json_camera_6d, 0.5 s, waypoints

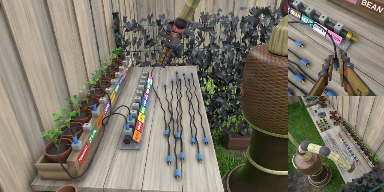R 120 -206 1479, -40 90 16, -49 -36 79, 12. Base. Camera 579, -7 -89 -45
{"arm": {"position": [0.120, -0.206, 1.479], "rotation": [-0.775, -0.237, -0.586, -0.489, -0.362, 0.793], "gripper": 0.012}, "base": [0.000, 0.000, 0.000]}

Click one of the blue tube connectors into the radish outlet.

{"arm": {"position": [0.087, -0.219, 1.457], "rotation": [-0.312, -0.792, -0.526, -0.408, -0.388, 0.826], "gripper": 0.000}, "base": [0.000, 0.000, 0.000]}
